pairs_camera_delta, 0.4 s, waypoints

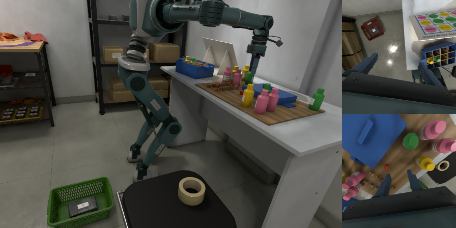R 395 -214 1001, -7 90 43, -15 42 -89, 44. L 200 -756 1645, -6 90 43, 9 43 -90, 110. Base. Camera 1119, 7 -90 -43

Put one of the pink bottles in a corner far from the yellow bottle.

R: position x=+68 y=+60 z=-119 rotation rx=-1.5 ry=+17.3 rz=+8.0 | L: position x=+0 y=+0 z=+0
